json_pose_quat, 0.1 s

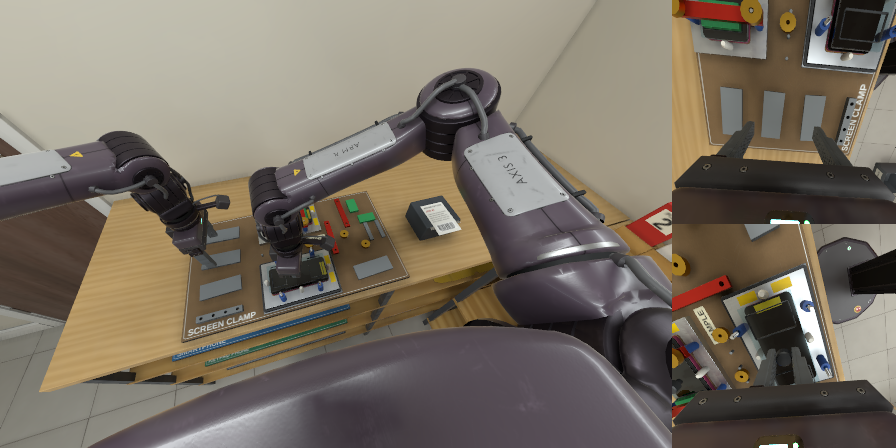R 399 12 78, 1 1 -100, -97 25 -1, 21. L 496 212 119, 0 -1 -100, -100 0 0, 83. Base. Camera 127 -18 626, 57 -16 -81, -27 -96 0
{"right": {"position": [0.399, 0.012, 0.078], "rotation": [0.005, -0.611, 0.791, 0.000], "gripper": 0.021}, "left": {"position": [0.496, 0.212, 0.119], "rotation": [0.002, 0.709, -0.705, 0.002], "gripper": 0.083}, "base": [0.000, 0.000, 0.000]}

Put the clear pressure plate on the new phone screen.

{"right": {"position": [0.398, 0.011, 0.075], "rotation": [0.001, -0.611, 0.791, -0.003], "gripper": 0.000}}
